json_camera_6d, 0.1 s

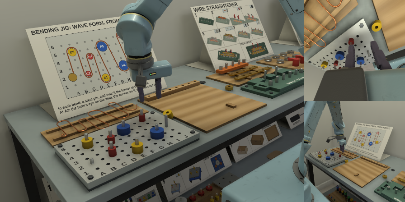R -22 -13 801, 8 88 47, 96 -19 19, 36. Camera 368, -6 -93 -37
{"arm": {"position": [-0.022, -0.013, 0.801], "rotation": [-0.258, -0.436, 0.862, 0.963, -0.188, 0.193], "gripper": 0.036}}

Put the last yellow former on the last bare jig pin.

{"arm": {"position": [-0.014, -0.016, 0.809], "rotation": [-0.109, -0.491, 0.864, 0.988, -0.146, 0.041], "gripper": 0.036}}
